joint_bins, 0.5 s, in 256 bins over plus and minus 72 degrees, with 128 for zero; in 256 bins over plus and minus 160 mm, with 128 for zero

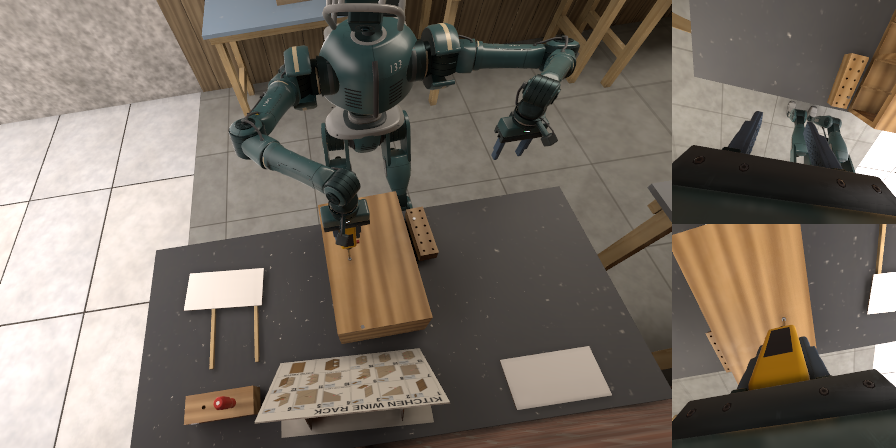R joints 104 27 -93 75 -80 96 45, 545 -148 300, 3 -1 -100, 3 -100 1, 42. L joints 100 73 -79 115 -78 106 45, 375 332 315, 1 -2 -100, 1 -100 2, 58. Torso joints 428. Base. Camera 955 -166 1105, -49 -1 -87, 13 99 -8

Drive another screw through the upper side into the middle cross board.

128 128 128 128 128 127 128 75 128 128 128 128 128 128 128 135 128 128 128 128
